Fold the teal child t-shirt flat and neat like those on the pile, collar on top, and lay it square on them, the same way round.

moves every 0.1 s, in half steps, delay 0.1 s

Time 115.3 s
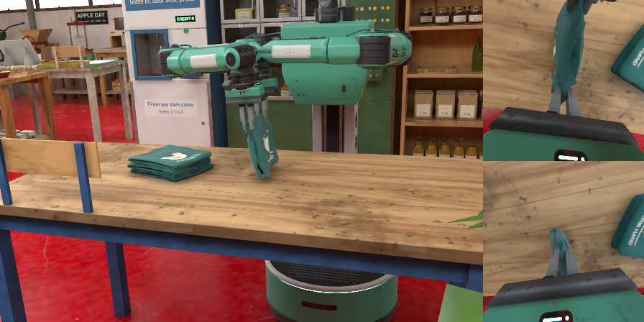C517 R501586640507600501406507533011e439539712 L512586672503599487406507533011e595531641

R489464492500500500500 L489464492
R489464490 L491466493
R491466493 L489466492
R489470494 L489470494
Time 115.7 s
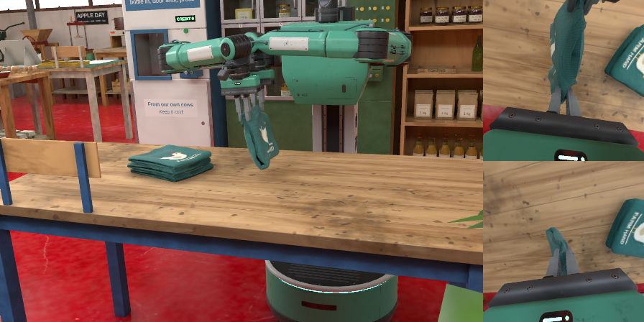C517 R498579638508600501406507533011e439536712 L509579670502599488406507533011e593527642

R487472492 L489472494
R487474492 L487474494
R487474494 L487476492
R487476494 L487478494e489484508
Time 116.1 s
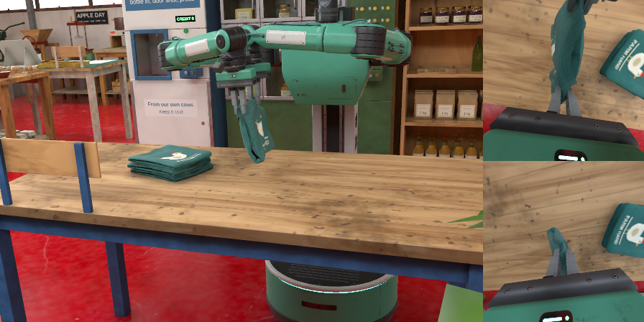C517 R495574636508600501406507533011e440534712 L506574668503599488406507533011e591525643

R487478494 L487480494
R489482494 L489482494
R491486495 L491484495
R496490497
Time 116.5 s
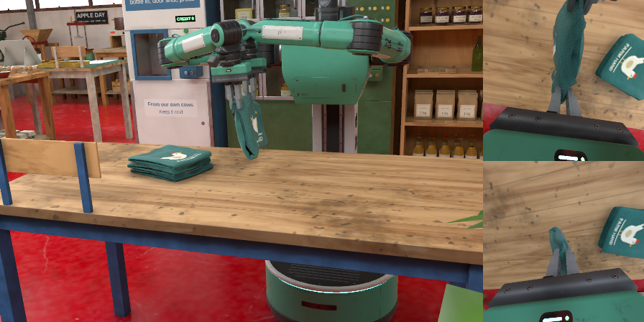C517 R492570635508600501406507533011e440532712 L503570666502599487406507533011e589522645

R500494500
L502498502
hold
hold
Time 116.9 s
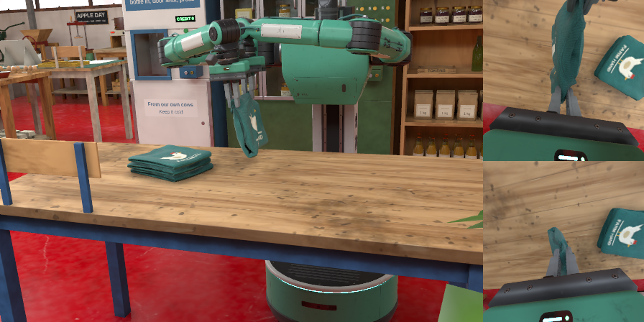C517 R491569634508600501406507533011e440532712 L502569666502599487406506533011e589522645

hold
hold
R506498501 L506498501
R508498501 L508498499 B500499499
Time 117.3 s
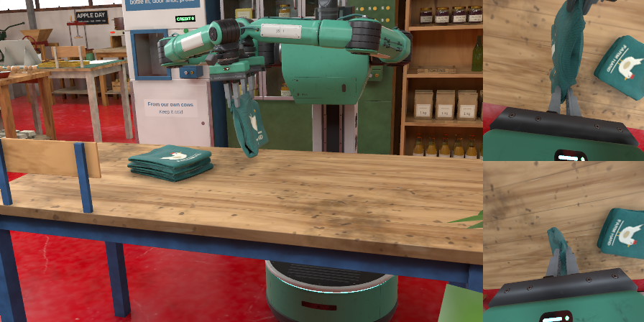C517 R491569634508600501406507533011e440532712 L502569666502599487406507533011e589522645

R512498500 L512498500500498500500 B501498498
R516498498 L514498498 B502496497
R521498495500498500500 L519498497500498500500 B502495496
R525498494 L523498495500498500500 B502494494
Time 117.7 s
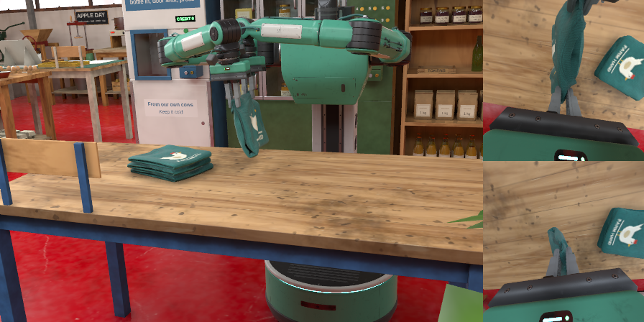C517 R492569634508600501406507533011e439532711 L503569666502599487406507533011e589522644

R529498494500498500500 L527498496500496500500 B503493493
R535496495500496500500 L531496495 B503492492
R538498491500496500500 L533498493500496500500 B504491492
R542498490500496500500 L537498493500496500500 B504490491
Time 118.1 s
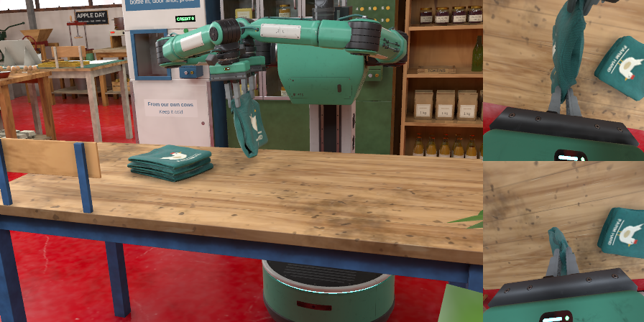C517 R492569634508600501406507533011e437532710 L503569666503599487406507533011e587522641

R546498491500496500500 L542498492500496500500 B505489490
R548498489500496500500 L544498490500496500500 B504488489
R552496490500496500500 L546498491500496500500 B505487488
R554496488500494500500 L550498489500494500500 B505486487
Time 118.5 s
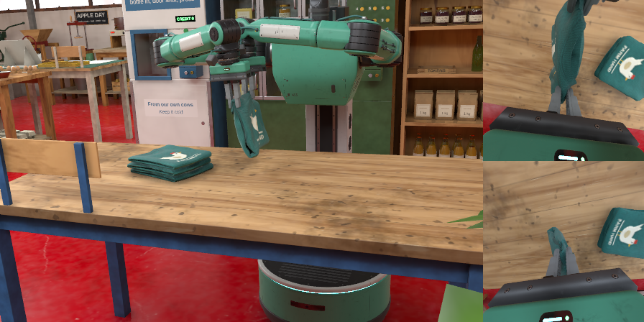C517 R492570634508600501406507533011e435531709 L503569666502599487406507533011e586523637

R557498486500494500500 L552498488500494500500e545496482 B506486487
R559500484500494500500 L552498488500494500500 B506486487
R563498487 L554498488500494500500 B506485486
R565498487498494502500 L556498488500494500500 B506484485
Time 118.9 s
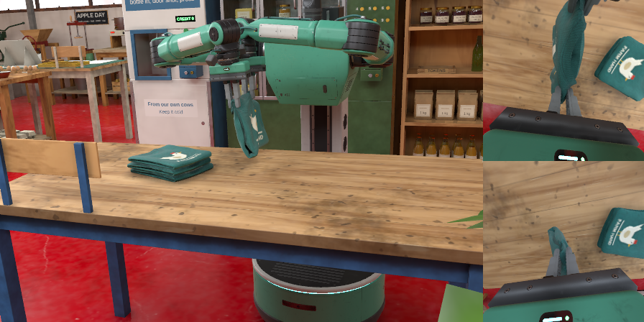C517 R492569634508600502406507533011e433531707 L503569666502599487406506533011e584522632

R565498487498494500500 L558498488500494500500 B506484485
R565498485500494500500 L559498486500494500500 B506484485
R567498484500494500500 L559498484500494498500 B506483485
R569498484500492500500 L559498486500492498500 B507483484
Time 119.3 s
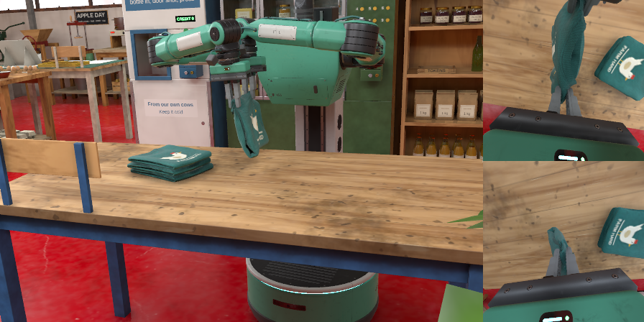C517 R492569634508600501406507533011e431530706 L503569666502599487406506533011e582523628

R565498485500494500500 L558498488498492500500 B507483484
R563498485500494500500 L558498488498494500500 B507484485
R565498485498494500500 L559498486500494500500 B506483485
R565496487498494500500 L556498488500494500500 B506484485
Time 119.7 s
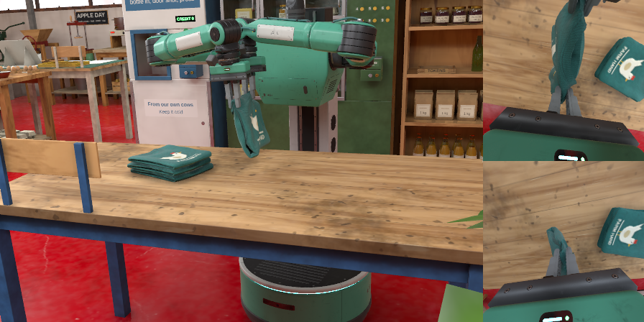C517 R492569634508600502406507533011e430530705 L503569666503599487406507533011e580524625

R563496487500494500500 L556498488500494500500 B506484485
R561498487500494500500 L554498490500494500500e553498494 B506485486
R559500486500494500500 L552498488500494500500 B506485486
R556498488 L550498489500494500500 B506486487
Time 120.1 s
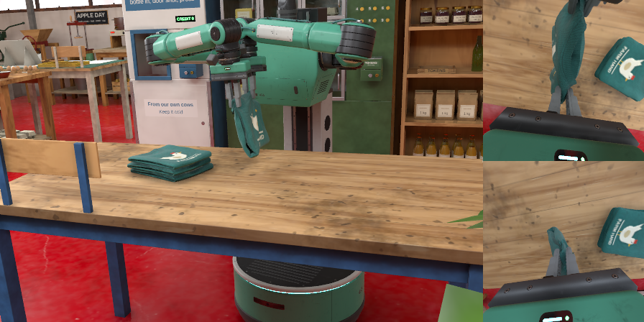C517 R492569634508600501406507533011e430529705 L503569666502599487406506533011e578524623

R554496490498496500500 L548498491500494500500 B506486487
R550498489498494500500 L544498490 B505487488
R546498491500494500500 L542498492500496498500 B505487488
R544498492500496500500 L539498494500496498500 B504488489
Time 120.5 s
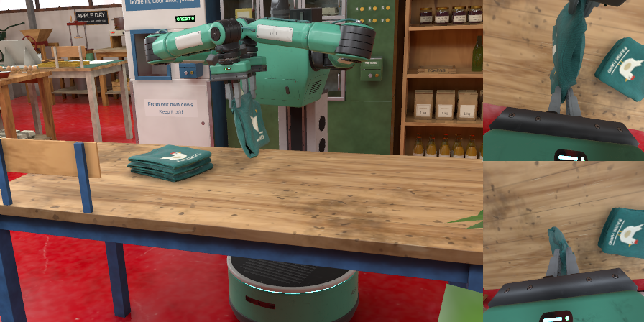C517 R492569634508600501406507533011e429528705 L503569666502599487406506533011e577525622

R542498492500496500500 L535498493498494500500 B504489490
R535498493 L531498495 B504491492
R533496495500496500500 L529498494500496500500 B504492492
R529498494 L525498496 B503493493
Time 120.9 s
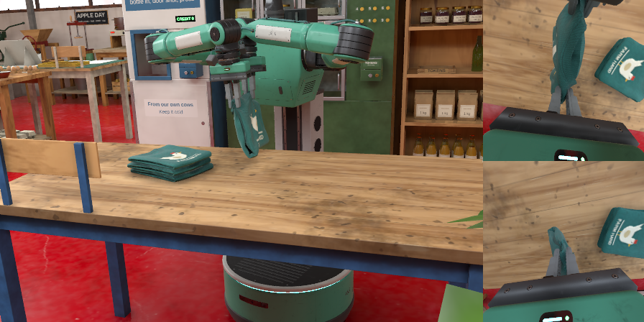C517 R492569634508600501406507533011e430528705 L503569666502599487406507533011e577525621

R525498496 L521498497500498500500 B502493494
R520498499498498500500 L518498501 B502494495
R514496500 L514498500498498500500 B502496496
R508498501 L508498499 B501498497
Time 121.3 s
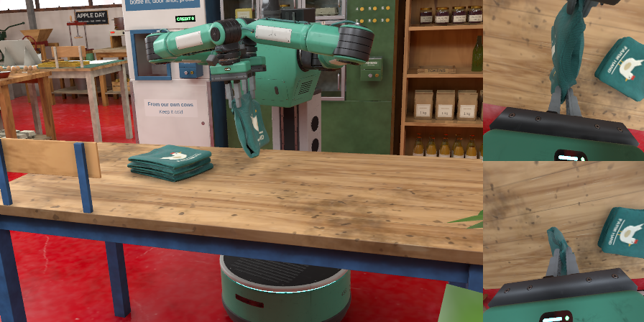C517 R492569634508600501406507533011e430528706 L503569666502599487406506533011e576526621

R506498501 L506498499 B500499499
hold
hold
R499498504
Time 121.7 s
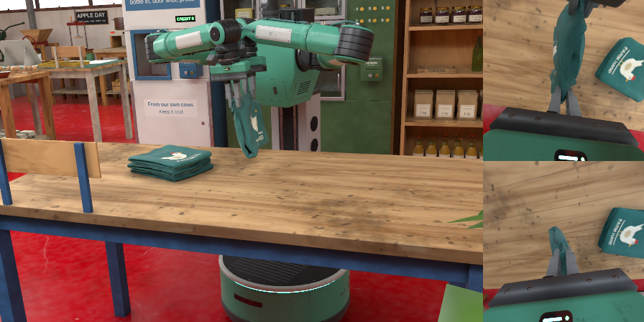C517 R492569634508600501406507533011e430528706 L503569666502599487406507533011e577526621

hold
hold
hold
hold
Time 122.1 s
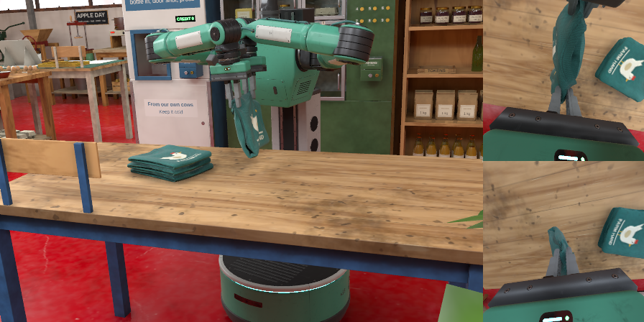C517 R492569634508600501406507533011e430528706 L503569666503599487406507533011e577526621

hold
hold
hold
hold
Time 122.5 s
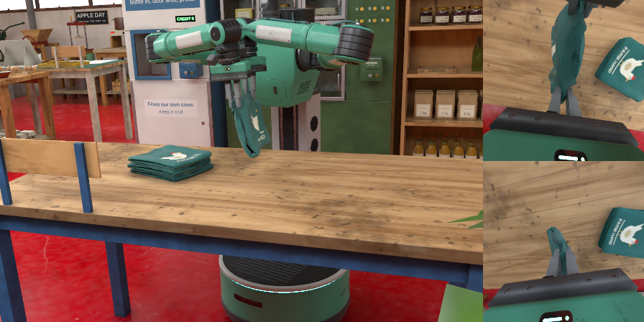C517 R492569634508600501406507533011e430528706 L503569666503599487406507533011e577526621

hold
hold
hold
hold
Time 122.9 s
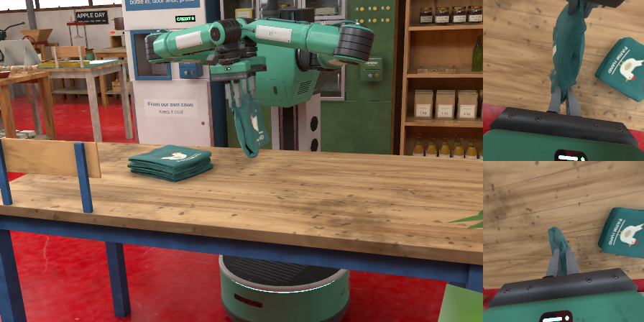C517 R492569634508600501406507533011e430528706 L503569666503599487406507533011e577526621

hold
hold
hold
hold
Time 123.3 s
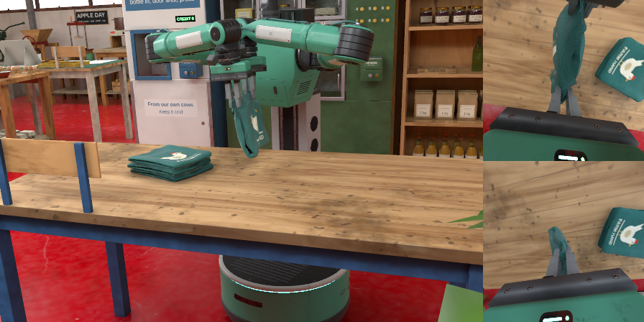C517 R492569634508600501406507533011e430528706 L503569666503599487406507533011e577526621

hold
hold
R491498503500502500500 L493500503500502500500e496496501
R481500503500504500500 L488500502500504500500e496488501
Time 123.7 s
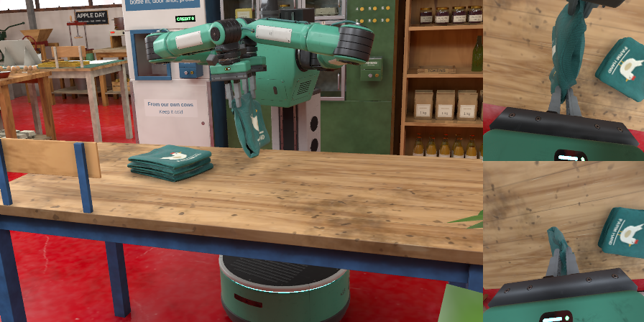C517 R492569634508600501406507533011e430528706 L503569666503599487406507533011e576525621

R475500504500504500500 L482500501500504500500e490486502
R473500504500506500500 L479502503500504500500e488486502
R473500504500506500500 L479502503500506500500e486490502
R471502506500506500500 L480502501500508500500
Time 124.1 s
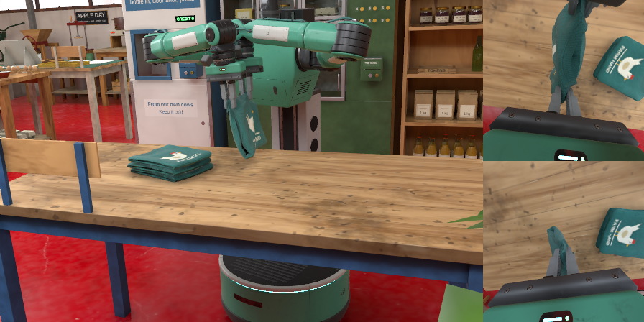C517 R487570634508600501407507537011e426528708 L499570666502599487407507536011e574522622

R471504506500506502500 L478502501500508500500
R467504505500508502500 L475504502500506500500
R467504505500508500500 L475504504500508502500
R467504507500508500500 L473504504500508502500
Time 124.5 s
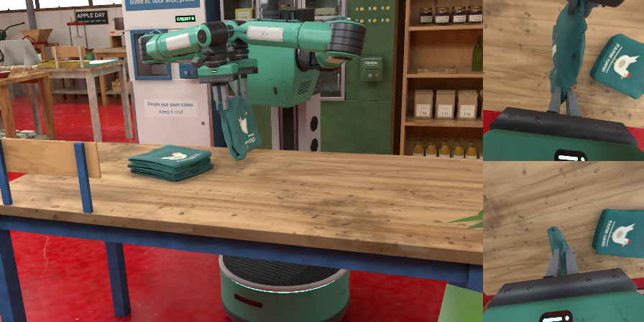C517 R481571635508600500409507541011e422529710 L495571665502599487409507541011e570523622

R465506507500508500500 L473504504498508500500
R465506507500508500500 L473506504498508500500
R462506509500510500500 L471508504500508500500
R462508511500510500500 L471508504500508500500
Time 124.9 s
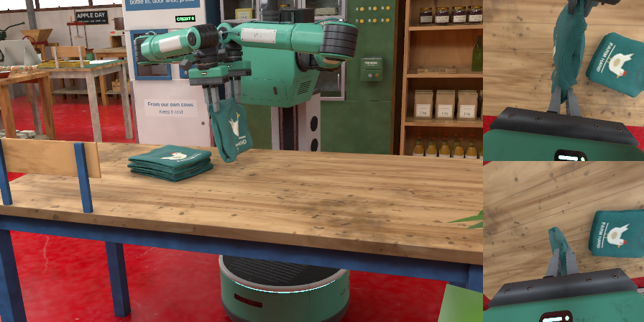C517 R474573636508600500411507546011e417530713 L489573666501599486411507546011e564524622

R462508511500508500500 L471508504500510500500
R460508510500508500500 L469508505500510500500
R460508510500510500500 L469510505500510500500
R460510510498512500500 L469510505500510500500
